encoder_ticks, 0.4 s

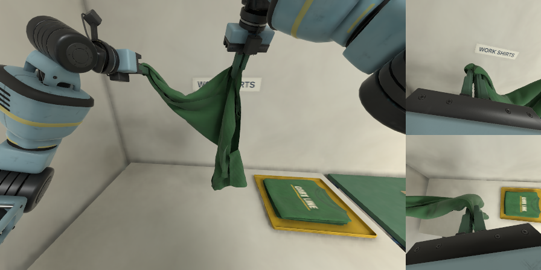R joints 138 2 -90 32 -79 94 -161, 580 -77 679, 52 13 -85, 25 -97 1, 6. L joints 93 31 -30 99 40 -82 28, 584 226 688, 96 -21 -17, -21 -98 0, 6. Torso joints 516. Base. Head 3 24. Camera 105 5 676, 91 5 -41, 5 -100 0
3621,2068,1019,2412,1152,3117,212,6,3111,2403,1705,3174,2504,1118,2362,6,516,0,0,2048,2082,2322

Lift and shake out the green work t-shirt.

3621,2068,1020,2413,1152,3116,212,7,3111,2402,1705,3174,2504,1118,2362,7,516,0,0,2048,2082,2321
